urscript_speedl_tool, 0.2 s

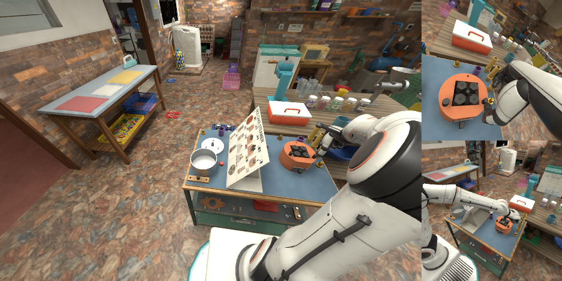R 568 551 492, -2 100 8, 61 -5 79, 33, tips 22 28 163, 22 104 165, 9 62 106, -14 57 94, -30 55 84. Base. Camera 730, 0 70 71, 100 0 0

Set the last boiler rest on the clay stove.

speedl(in_tool([0.015, -0.003, -0.003, -0.01, -0.06, 0.09]), a=5)
rq_move(203)
set_thumb([0.002, 0.016, -0.021])
set_index([-0.001, -0.008, -0.008])
set_middle([0.000, 0.000, 0.000])
set_ring([0.000, 0.000, 0.000])
set_little([0.000, 0.000, 0.000])
set_base([0.000, 0.000, 0.00])
